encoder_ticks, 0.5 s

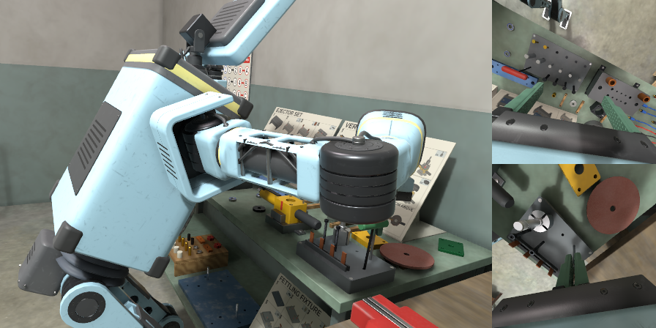R joints 138 84 -103 123 -85 95 -20, 387 -411 103, 0 -1 -100, 86 -51 0, 5. L joints 157 79 -93 122 -64 114 -119, 345 386 256, 0 0 -100, -21 98 0, 110. Torso joints 387. Base. Camera -225 -911 407, 48 84 -24, 88 -48 7
3617,3003,882,3449,1082,3127,1815,5,3832,2945,985,3433,1318,3350,690,110,387,0,0,2048

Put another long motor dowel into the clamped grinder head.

3763,2921,921,3426,1228,3249,1895,0,3831,2945,985,3433,1317,3350,690,110,387,0,0,2048
